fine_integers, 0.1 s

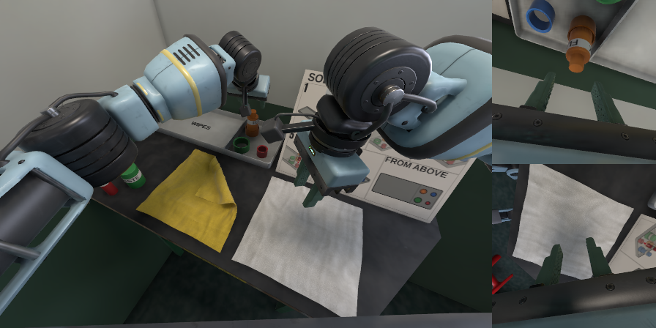R 396 -117 147, -1 6 -100, 99 15 0, 36. L 741 -37 129, 55 -19 -81, 31 95 -1, 55. Base. Camera 216 -2 432, 66 -2 -75, -3 -100 0
39615,-11711,14682,-20134,-23488,-586,3586,74101,-3744,12889,3979,24943,-1350,5480,0,0,0

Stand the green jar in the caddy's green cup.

39613,-11691,14673,-20135,-23488,-583,3586,72481,-1183,14641,2280,25127,-796,6580,-9,-3,1
